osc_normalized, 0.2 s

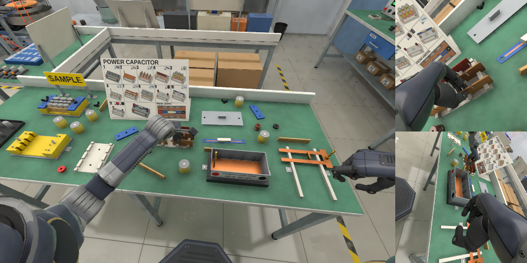R 333 -378 208, 0 0 -100, 41 91 0, 13, tips 17 27 106, 17 66 108, 6 44 74, -10 40 66, -22 40 59. L 547 148 49, 0 0 -100, -100 -1 0, 0, tips 15 -40 124, 23 -52 126, 6 -52 124, -10 -41 57, -22 -41 53. Base. Head 6 50. Camera 109 7 647, 64 7 -77, 11 -99 0

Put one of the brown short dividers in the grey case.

[0.000, 0.000, 0.000, 0.000, 0.000, 0.000, 0.73, 0.000, 0.000, 0.000, 0.000, 0.000, 0.000, 0.000, 0.000, 0.000, 0.000, 0.000, 0.000, 0.000, 0.000, 0.000, 0.008, -0.017, 0.184, 0.000, 0.001, -0.027, 0.99, 0.000, 0.000, 0.000, 0.000, 0.000, 0.000, 0.000, 0.000, 0.000, -0.006, -0.004, -0.008, -0.002, -0.006, -0.011, 0.000, 0.000, 0.000, 0.000, 0.000]
